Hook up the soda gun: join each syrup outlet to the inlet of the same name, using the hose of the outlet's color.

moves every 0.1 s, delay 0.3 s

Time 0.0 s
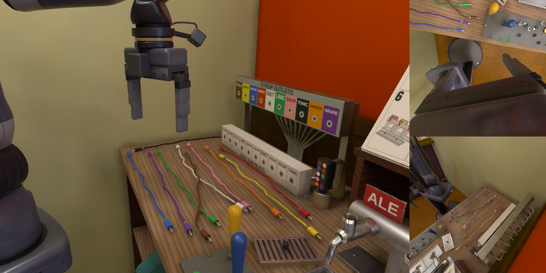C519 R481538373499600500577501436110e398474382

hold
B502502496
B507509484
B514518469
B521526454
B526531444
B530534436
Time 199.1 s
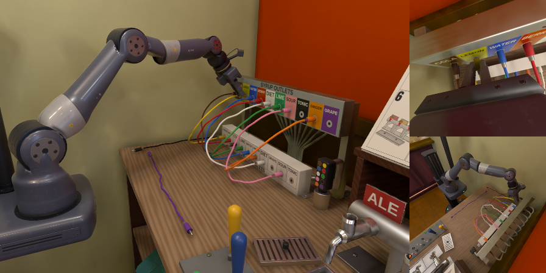C519 R540556542556580523540499408013e447507471

hold
R504499501
R497499498502499497500
R496499498
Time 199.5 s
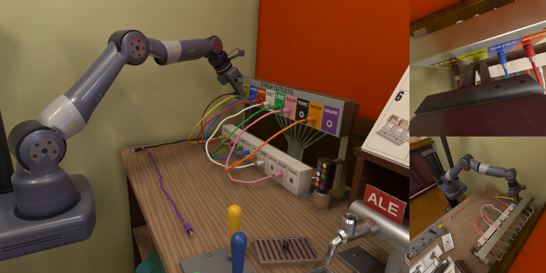C519 R540556542555580523540499408013e447507471

R496498498
hold
R497498498
R497498498500500500512
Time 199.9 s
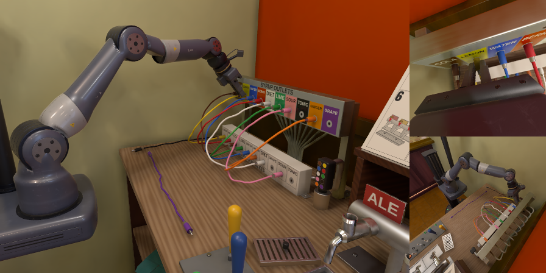C519 R540557542557578524540499408013e445504469

R498498498
R498498499
hold
hold
hold
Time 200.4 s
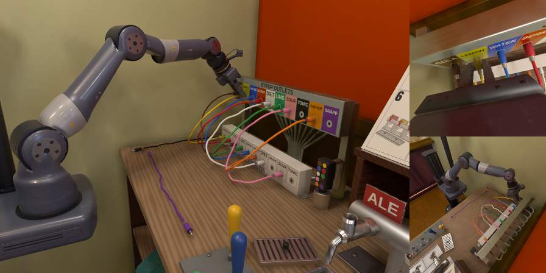C519 R540556541557578524540499408025e445504469

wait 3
R494490496
R485481494500498500500
R470477493500492501500
R457479492499484501500
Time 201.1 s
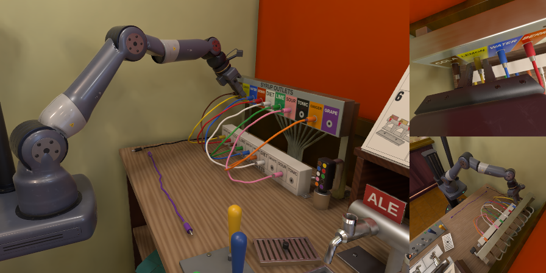C519 R539555541557579524540499408025e444503469

R455486493498477501500
R458493494498472501500
R462498495498470501500
R462498496498469501500
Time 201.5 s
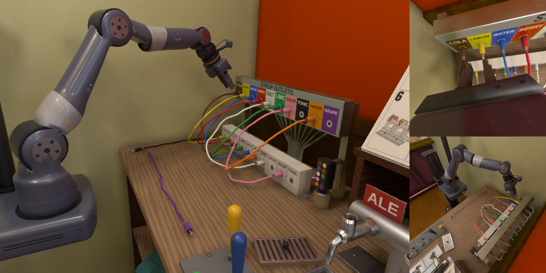C519 R523547539550579535560498420025e434491459

R460499497497469501500
R460501496497469500500
R460502496497469500500
R461501495497468500500
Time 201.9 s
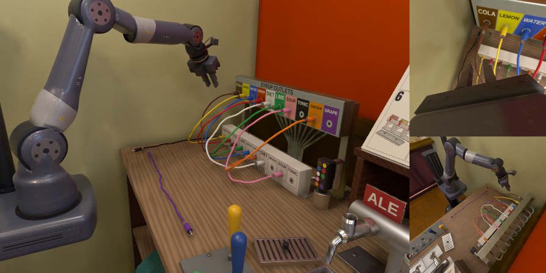C519 R506546537529581550589497454025e427484451

R460501495498468499500
R460502495498469499500
R460503496498469499500
R460504496498469498500
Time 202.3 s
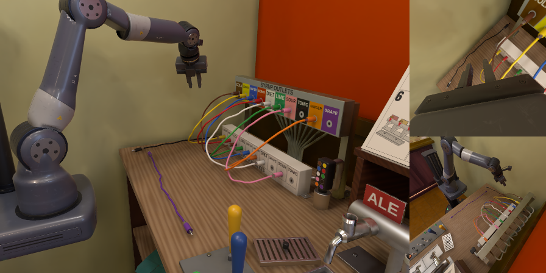C519 R488547536504583555600495500025e424482448

R461506495498469498500
R462508494498469498500
R463511495499469498500
R463514496499469497500
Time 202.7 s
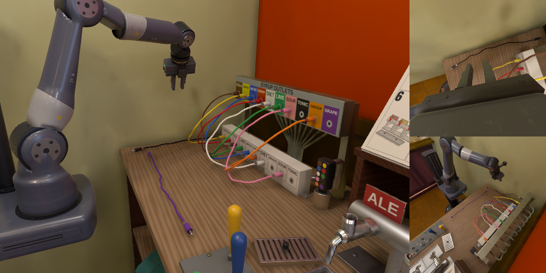C519 R471549534481585549589493546025e422482448

R465518496499469497500
R468521496500469498500
R471525497500469498500
R475528497500469497500
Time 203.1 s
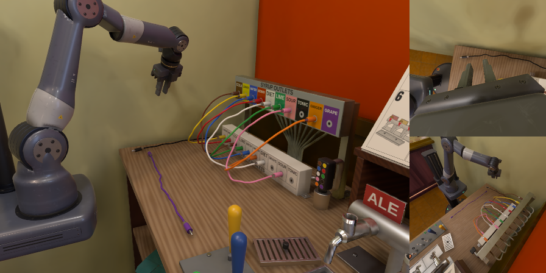C519 R455556533465587535558491581025e421482451

R478530498501468497500
R481532498501469498500
R484534498501469498500
R486534498502469498500
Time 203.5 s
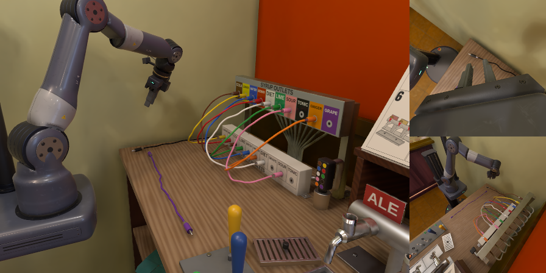C519 R444568532456588516514489598025e423486459

R487533499503470498500
R488535499502470498500
R490537498502474498500
R493536498502481499500
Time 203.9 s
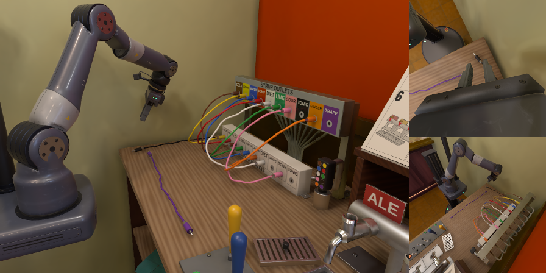C519 R437583532455589497468487594025e424492469

R497528498501490499500
R499519499501496500500
R500509499
R500502498500500500500
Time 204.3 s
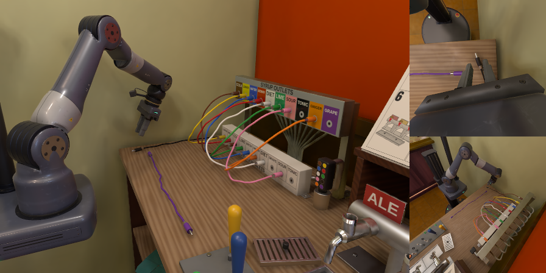C519 R434598531459590486442486580025e425498477

R499499499
hold
R500499499
hold
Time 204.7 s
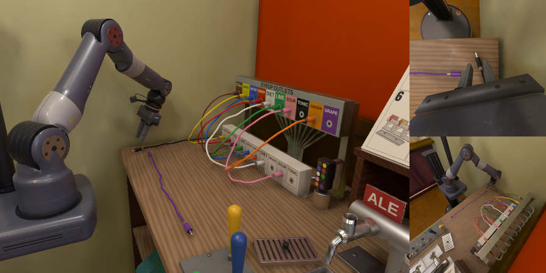C519 R434600531459590486441486579025e425499478

R501499499
hold
hold
R500499499
hold
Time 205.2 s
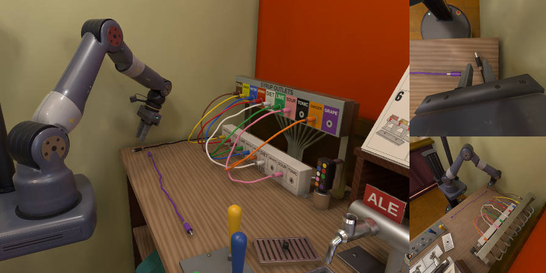C519 R434600531459590486441486580025e426499478

hold
R499503499501500499496
R498508499502499498500
R497514500503497496500
R497518500503497495500
R497519499502498497500
R498515500
